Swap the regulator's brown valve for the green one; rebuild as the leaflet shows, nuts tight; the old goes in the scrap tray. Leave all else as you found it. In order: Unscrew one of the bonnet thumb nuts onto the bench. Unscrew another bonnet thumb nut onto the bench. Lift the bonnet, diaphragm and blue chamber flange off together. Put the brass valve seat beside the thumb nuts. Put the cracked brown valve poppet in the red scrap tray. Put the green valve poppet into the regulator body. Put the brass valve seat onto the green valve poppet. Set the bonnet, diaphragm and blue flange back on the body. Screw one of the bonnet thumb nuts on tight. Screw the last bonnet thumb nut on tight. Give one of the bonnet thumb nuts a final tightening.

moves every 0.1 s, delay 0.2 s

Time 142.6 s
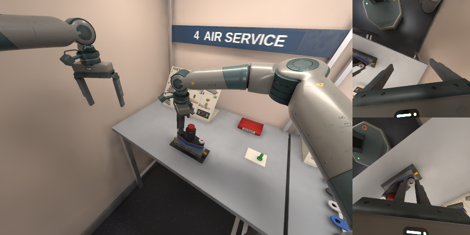C538 R505617373500600500470500595026e578534330 L425577373500600500400500507128e373509304

R501499498500427500500
R501499498500427500500
R501499498500427500500e499510502
R501499498501427500500
R501499498501427500500
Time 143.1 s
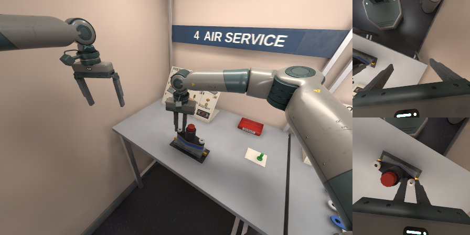C538 R505617373500600500402500519026e580539331 L425577373500600500400500507128e373509304

R501499498501448500500
R501499498500493500500
R501499498500535500510
R501499498500561500508e497493499
R501499498500570500500
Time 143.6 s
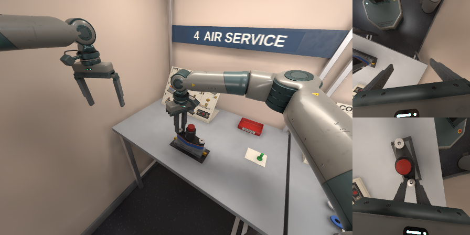C538 R505617373500600500410500456027e580541331 L425577373500600500400500507128e373509304

R501499499500573500500
R501499499499573501500e496491499
R501500499500573501500
R501499499500573501500
R501499498500573500500
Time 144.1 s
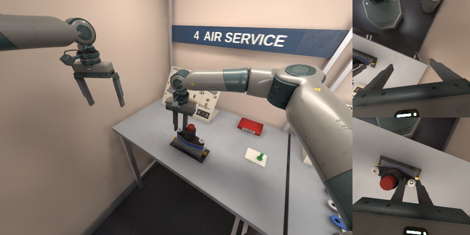C538 R505617373500600500415500553034e579537331 L425577373500600500400500507128e373509304

R500499499500573501500
R501499499500573501500e494489499
R501498499500573501500
R501498499500573500500
R501499498499573500500
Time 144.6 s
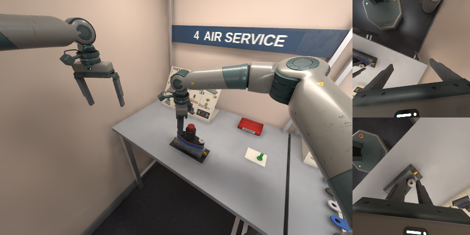C538 R505617373500600500505500600034e578533330 L425577373500600500400500507128e373509304

R501499499500573500500
R501499499500573501500e493486497
R501499499500573501500
R501498499500573500500
R501499498500574500500
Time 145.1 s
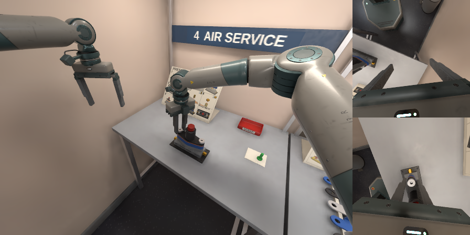C538 R505617373500600500590500543034e576527329 L425577373500600500400500507128e373509304

R501499499500575500500
R501499499500576500500e487485496
R501499499500576500500
R501499499500577500500
R501499499500577501500e482481494
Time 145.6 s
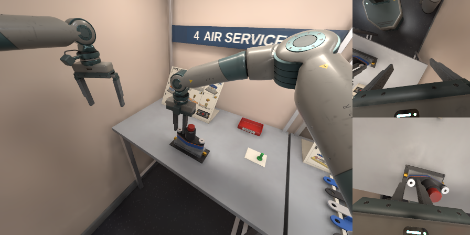C538 R505617373500600500580500440034e572520327 L425577373500600500400500507128e373509304

R501499499500563501500
R501498499500539500500
R501498498500518500500
R501499499
hold
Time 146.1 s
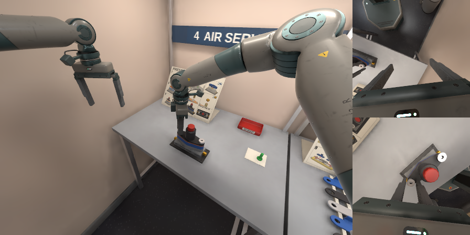C538 R505617373500600500504500400034e566512325 L425577373500600500400500507128e373509304

R501499499
R501499499500495500466
R501499499500475500500
R501499498500451500500
R501499499500434500500
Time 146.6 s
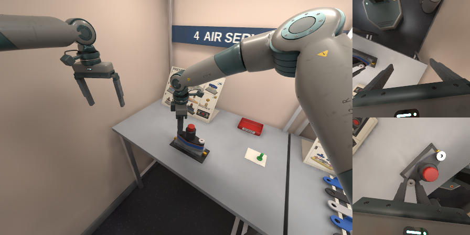C538 R505617373500600500505500400027e566512324 L425577373500600500400500507128e373509304

R501499499500426500500
R501499499500424500500
R501499499500424500500
R501499499501425500500
R501499499501426500500e506519506
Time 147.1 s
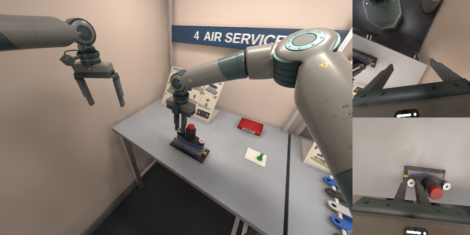C538 R505617373500600500585500447026e571519327 L425577373500600500400500507128e373509304

R501499499501426500500
R501499499500426500500
R501499499500426500500
R501499499500427500500
R501499499501427500500e504514503
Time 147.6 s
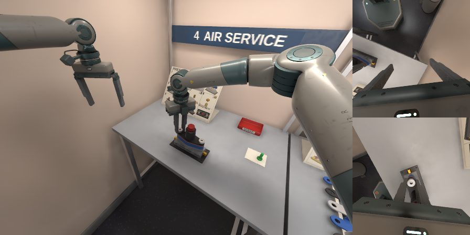C538 R505617373500600500586500551026e576527329 L425577373500600500400500507128e373509304

R501499499501427500500
R501499499501427500500
R501499499501427500500
R501499499501427500500
R501499499501427500500e502512502
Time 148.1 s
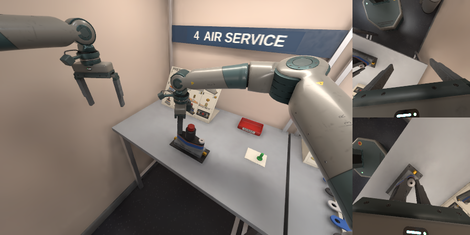C538 R505617373500600500497500600026e578533330 L425577373500600500400500507128e373509304

R501499499501427500500
R501499499501427500500
R501499499501427500500
R501499499501427500500
R501499499501427500500e499509502
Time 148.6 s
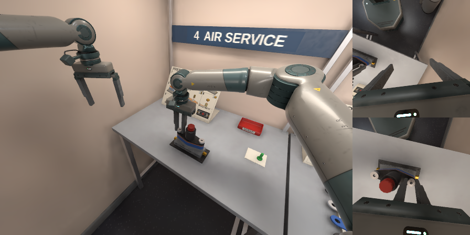C538 R505616373500600500411500545026e579537331 L425577373500600500400500507128e373509304

R501499499500427500500
R501499499500437500500
R501499499500478500500
R501499499500523500510
R501499499500555500508e498494499
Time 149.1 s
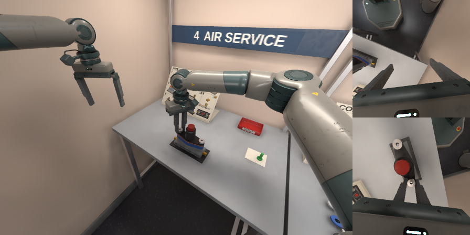C538 R505616373500600500413500450026e580541332 L425577373500600500400500507128e373509304

R500499498500569501500
R500499498500572501500
R500499498500573501500
R501499499500573500500e496491499
R501499499500573500500
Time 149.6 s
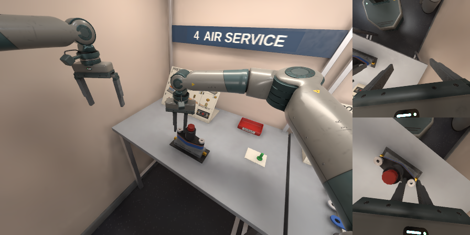C538 R505616373500600500404500527034e580539331 L425577373500600500400500507128e373509304

R501499499500573500500
R501499499500573501500e495490499
R501499499500573501500
R502499499500573501500
R501498499500573501500
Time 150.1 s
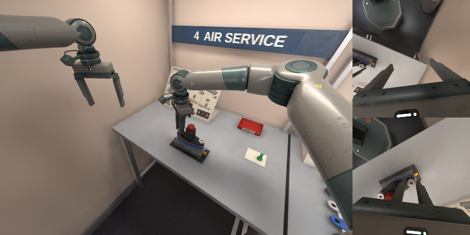C538 R505617373500600500478500597034e578535331 L425577373500600500400500507128e373509304

R501499499500573501500e493488498
R501499499500573500500
R501498499500573500500
R501499499500573500500
R501498499500574501500
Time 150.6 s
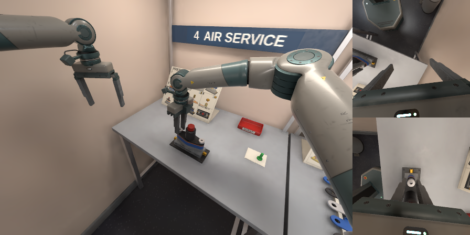C538 R505617373500600500575500566034e577529330 L424577373500600500400500507128e373509304

R501499499500574501500e490486497
R501499498500575501500
R501499498500575500500
R501499498499576500500
R501499499499577500500
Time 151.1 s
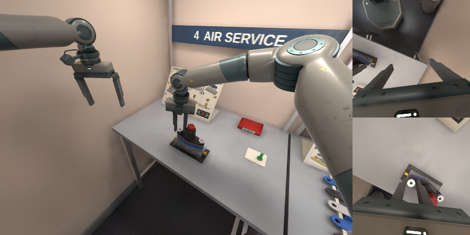C538 R505616373500600500594501465034e574522328 L425577373500600500400500507128e373509304

R501498500500577500500e483482494
R501499499500562500500
R501498499500517500500
R501499498500471500466
R501499499500440500500
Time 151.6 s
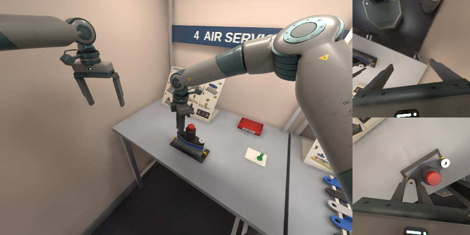C538 R505616373500600500519500402034e568514325 L425577373500600500400500507128e373509304

R501499499501427500500
R501499499501424500500
R501499499500423500500e510520506
R501499499500425500500
R501499499500426500500
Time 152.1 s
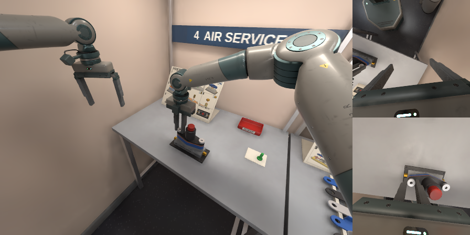C538 R505616373500600500587500451026e572520327 L425577373500600500400500507128e373509304

R501499499500426500500
R501499499500427500500
R501499499500427500500
R501499499500427500500e503516504
R501499499500427500500
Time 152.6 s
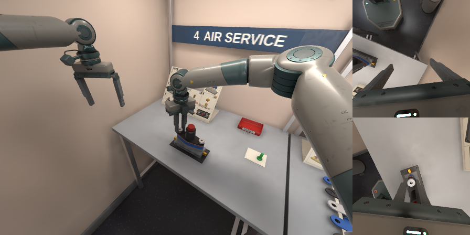C538 R505616373500600500584500554026e576527329 L425577373500600500400500507128e373509304

R501499499500427500500
R501499499501427500500
R501499499501427500500
R500499499500426500500e501512502
R500499499500426500500
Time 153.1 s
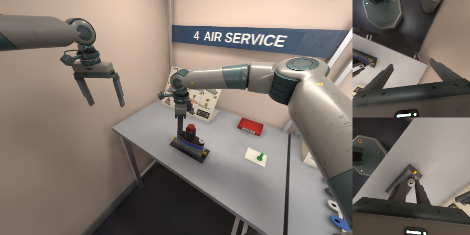C538 R505616373500600500493500600026e578533330 L425577373500600500400500507128e373509304

R500499499501427500500
R501499499501427500500
R501499499500427500500
R501498498500427500500e501509501
R501497498500427500500
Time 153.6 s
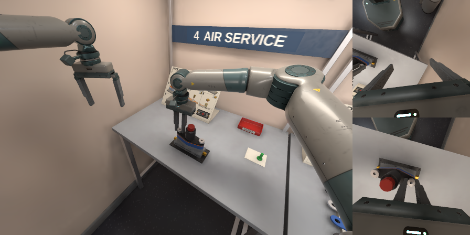C538 R505616373500600500409500542026e579538331 L425577373500600500400500507128e373509304

R501496498500427500500
R501495498500435500500
R501495498500457500500
hold
hold
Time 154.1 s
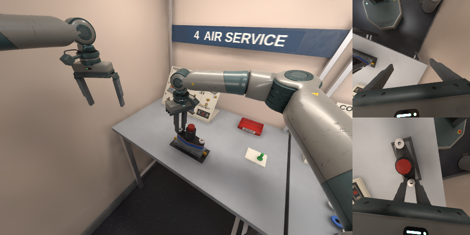C538 R505616373500600500417500445026e580541331 L425577373500600500400500507128e373509304

hold
hold
hold
hold
R506492501501505501500
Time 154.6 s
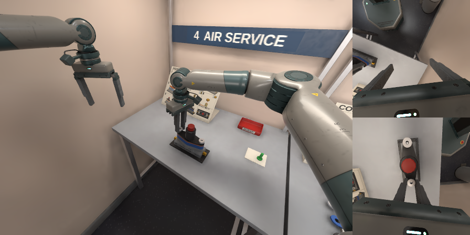C538 R505615373500600500423500436026e580542332 L425577373500600500400500507128e373509304

R513487505501513501500
R529491513500532501500e515492496
R544500519499551500500e523497494
R556509520499565500500e532503492
R562515516500570500500e538506490
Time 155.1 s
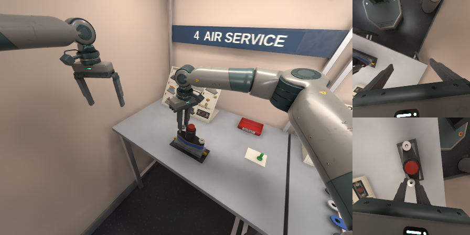C538 R511613376500600500411500455026e583540331 L425577373500600500400500507128e373509304

R566518507500571500500e543505487
R566519496500571500500
R563519484500571500500
R558518473500570500500
R551517464500568500500e549501474
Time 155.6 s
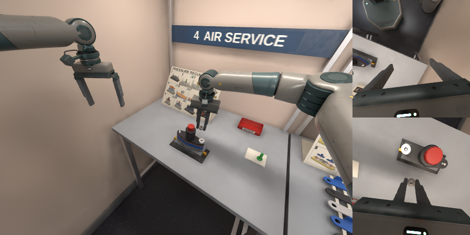C538 R537620380500600500415499552026e600541326 L424577373500600500400500507128e373509304

R545517457499567500500e548499471
R538519455499566501500e540501474
R532522456499566501500
R523526464499556501500
R514530476499540500500
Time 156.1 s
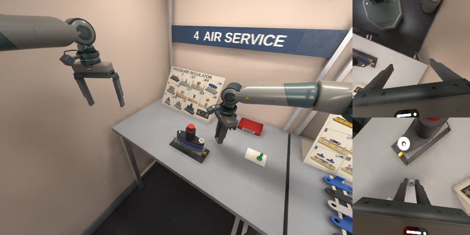C538 R556628364500600501497499600026e621541314 L424577373500600500400500507128e373509304

R506527487499522500500
R502519495
R500509498500504500500
R500503499
R500502499500501500519
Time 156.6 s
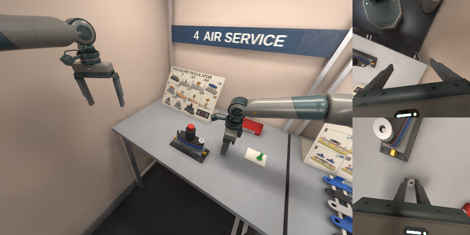C538 R561639357500600500541500591026e628545309 L424577373500600500400500507128e373509304

R500502499500500500500
hold
hold
hold
hold
hold
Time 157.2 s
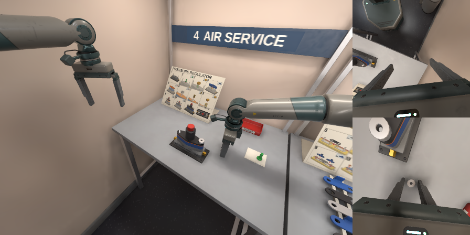C538 R561639357500600500542500591045e628546310 L424577373500600500400500507128e373509304

R500488499
R499476499500504500500
R494465498500522500500e497479499
R488460498500543500500e492475502
R482461497500558500500e488473504
R477464497500565500500e483473507
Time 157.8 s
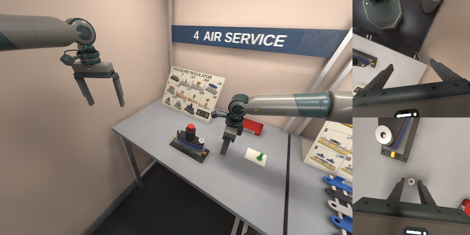C538 R560633357500600500549500587045e628543309 L424577373500600500400500507128e373509304

R474467497500567500500e478468508
R471469497500568500500e474467509
R470471497499568501500e473469508
R468472496499568501500
R468474496500568501489
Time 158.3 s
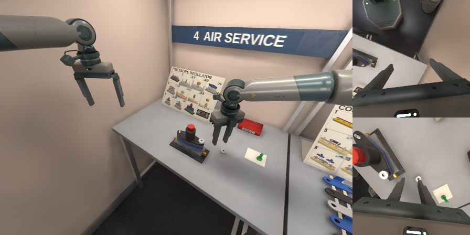C538 R551619356500600501599500515045e621530311 L424577373500600500400500507128e373509304

R467475496500568500500
R468476496500568500500e467471506
R469477497499569500500e467470504
R473480497500565501500
R483487498500546500500
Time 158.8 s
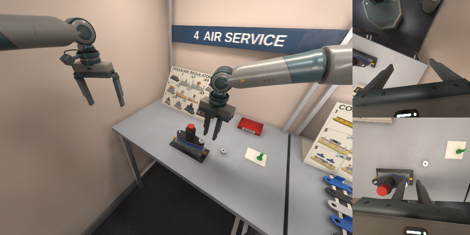C538 R537607355500600500567500425034e609517314 L424576373500600500400500507128e373509304

R492493498
hold
R501499499500502501500
hold
hold
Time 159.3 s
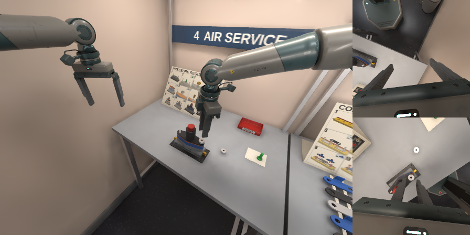C538 R530603355500600500513500401034e601509314 L424577373500600500400500507128e373509305

R501506499
R501517499
R501528499
R500534499
R500532499
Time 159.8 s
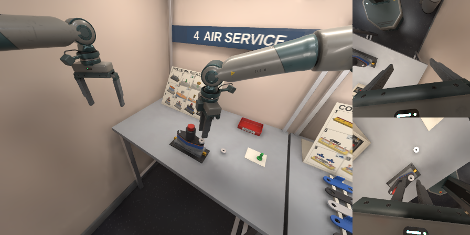C538 R530605355500600500512500401034e601510315 L424577373500600500400500507128e373509305

R501525499500500500500
R501515499
R501507499
hold
hold
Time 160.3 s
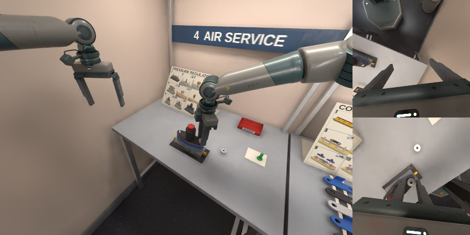C538 R530617355500600500512500401034e600516318 L424577373500600500400500507128e373509304

hold
R500499499500476500466
R500499499500453500500
R500499499500435500500e506515504
R500499499500429500500
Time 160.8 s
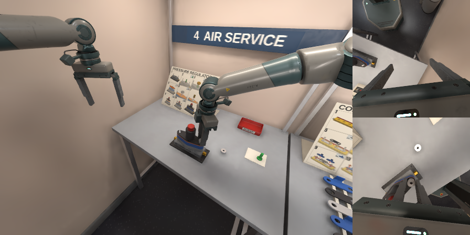C538 R530617355500600500518500402027e601517318 L424577373500600500400500507128e373509304

R500499499501427500500
R500499499501427500500
R500499499501427500500e505516503
R500499499500427500500
R500499499500427500500
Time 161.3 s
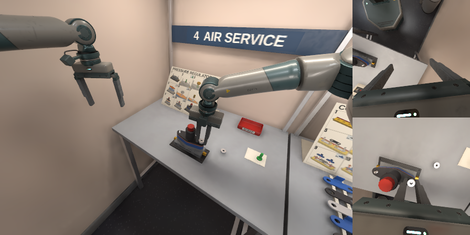C538 R530618355500600500593500462027e603524320 L424577373500600500400500507128e373509304

R500499499500427500500e504515503
R500499499500427500500
R500499499500427500500e503511502
R500499499500427500500
R500499499500427500500
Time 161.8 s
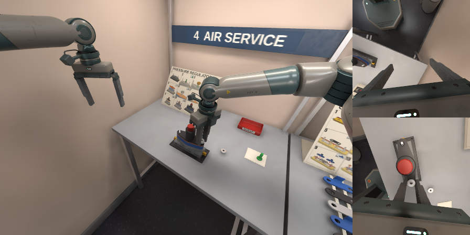C538 R530617355500600500578500563027e606530321 L424577373500600500400500507128e373509304

R500499499501426500500e502512502
R500499499501426500500
R500499499500427500500
R500499499500427500500e501510502
R500499499500427501500
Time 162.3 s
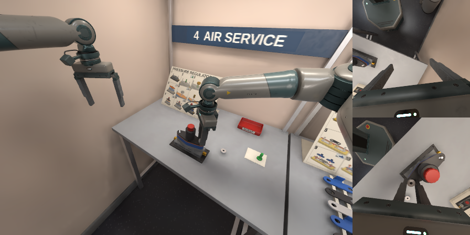C538 R530617355500600500482500598027e607534321 L424577373500600500400500507128e373509304

R500499499500427501500
R500499499500427501500e502510501
R500499499501427500500
R500499499501427500500
R500499499501427501500e501509501
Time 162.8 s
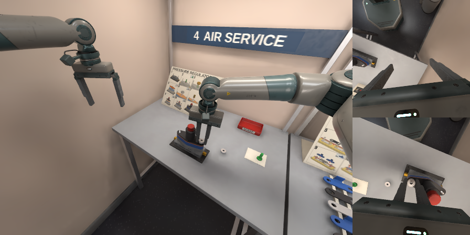C538 R530617355500600500405500532027e608538322 L424577373500600500400500507128e373509304

R500499499500430501500
R500499499500465501500
R500499499500511501510
R500499499500548501507e499496500
R500499499500566501500
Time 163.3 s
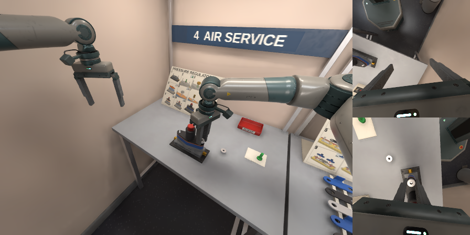C538 R530617355500600500420500440027e608541322 L424577373500600500400500507128e373509304

R501499499500571500500
R501500498500573500500e497493500
R501499499500573500500
R501499499500573501500
R501499499500573501500e498491499
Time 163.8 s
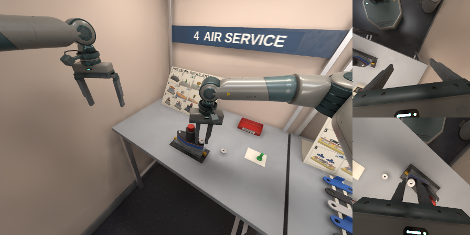C538 R530617355500600500402500521034e608539322 L424577373500600500400500507128e373509304

R501499498500573501500
R501499498500573500500
R501499499500573500500
R501499499500573500500e496492500
R501499499500573501500
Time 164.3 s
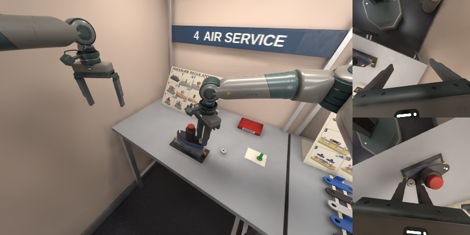C538 R530617355500600500471500596034e607534321 L424577373500600500400500507128e373509304

R500499499500573501500e496489499
R501499499500573501500
R500499499500573500500
R501499499500573500500e494488499
R500499499500573500500
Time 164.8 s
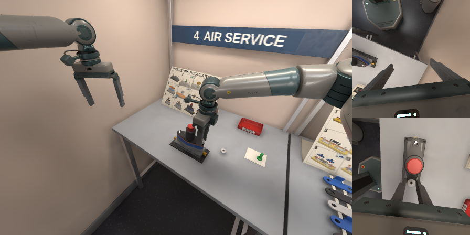C538 R530617355500600500570500571034e606530320 L424577373500600500400500507128e373509304

R501499499500573500500
R501499499500573500500e493487499
R501499499500573500500
R501499499500573500500
R500499499500573501500e491485498
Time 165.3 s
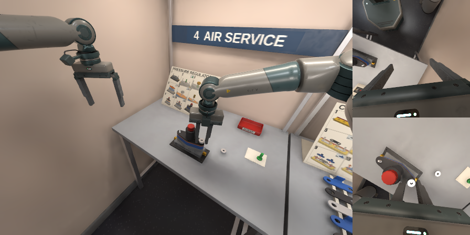C538 R530617355500600500596500473034e604525320 L424577373500600500400500507128e373509304

R501499498500573501500
R501498499500544500500
R501499499500498500500
R501499499500458500466
R501500499500436500500
